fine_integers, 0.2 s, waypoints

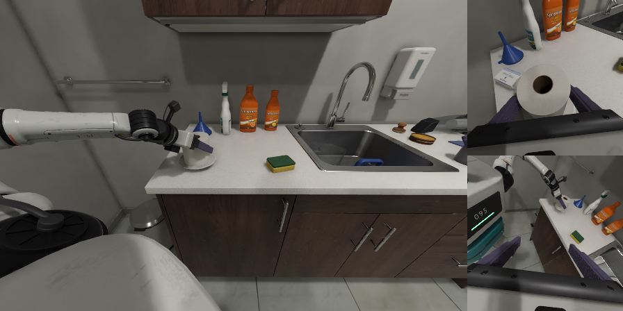R 374 -37 268, -5 76 -65, 95 24 21, 128. L 422 558 65, 72 30 -62, 38 -92 0, 101. Camera 133 64 360, 60 61 -52, 71 -70 0
37428,-3727,26815,-14224,-20071,-8795,12800,42184,55781,6472,-26367,-5206,-12676,10076

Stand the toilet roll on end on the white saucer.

37428,-3763,26816,-14228,-20069,-8802,12800,42150,55705,6353,-26389,-5201,-12647,9917
